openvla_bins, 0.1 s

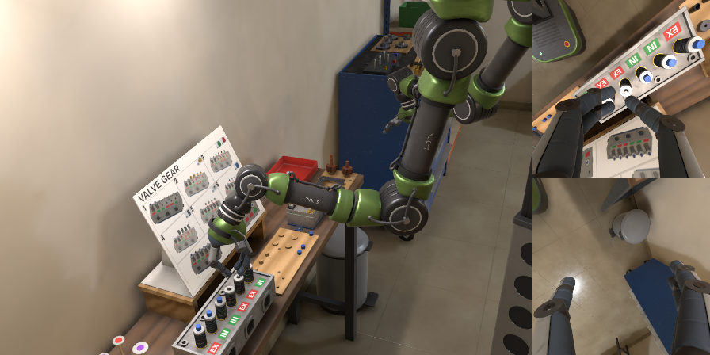R 507 -142 1994, -5 71 71, -69 -53 49, 126, tips 0 -75 146, 12 74 147, -12 74 147. L -82 221 1297, 7 87 49, -92 25 -30, 13, tips 0 14 146, 12 -17 147, -12 -16 147. Base. Camera 1867, -8 -86 -50

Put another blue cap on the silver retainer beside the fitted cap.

128 128 128 128 128 128 255 128 128 128 128 128 128 128 128 128 137 125 144 129 128 128 32 128 128 128 128 128 128 128 128 128 128 128 128
